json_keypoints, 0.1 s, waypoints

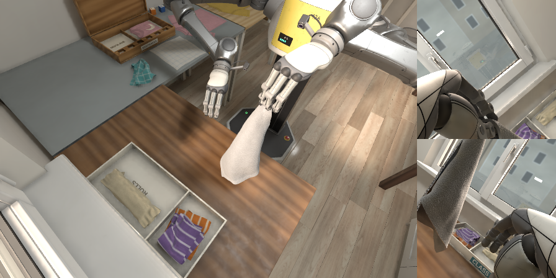R 635 -43 191, 40 24 -88, 83 31 46, 59, tips 12 13 134, 25 88 135, 6 89 135, -12 89 131. L 710 142 431, 37 -7 -93, -91 16 -38, 0, tips 17 -43 134, 25 -58 135, 6 -58 135, -11 -53 132. Base. Camera 1077 235 774, -46 -32 -83, -63 77 6
{"right": {"points": [586.8, -72.6, 297.0, 602.2, -55.6, 172.8, 668.0, -31.2, 209.5], "thumb": [12.4, 13.0, 134.2], "index": [25.0, 88.2, 135.3], "middle": [6.4, 88.5, 135.3], "ring": [-11.5, 89.0, 131.3]}, "left": {"points": [665.3, 150.6, 541.8, 701.0, 144.1, 427.0, 719.2, 140.8, 434.5], "thumb": [17.4, -43.3, 133.9], "index": [25.4, -58.3, 135.3], "middle": [6.1, -57.9, 135.1], "ring": [-10.9, -52.8, 131.5]}, "base": [0.0, 0.0, 0.000]}

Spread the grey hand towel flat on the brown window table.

{"right": {"points": [586.3, -71.7, 297.3, 602.0, -54.6, 173.2, 667.2, -30.4, 209.6], "thumb": [12.6, 13.7, 133.5], "index": [25.0, 88.3, 135.3], "middle": [6.4, 88.7, 135.3], "ring": [-11.6, 89.2, 131.3]}, "left": {"points": [666.1, 150.3, 542.3, 700.9, 144.1, 427.2, 719.2, 140.6, 434.6], "thumb": [18.4, -56.4, 129.9], "index": [23.2, -51.2, 132.1], "middle": [6.2, -56.2, 133.4], "ring": [-10.9, -53.6, 131.5]}}
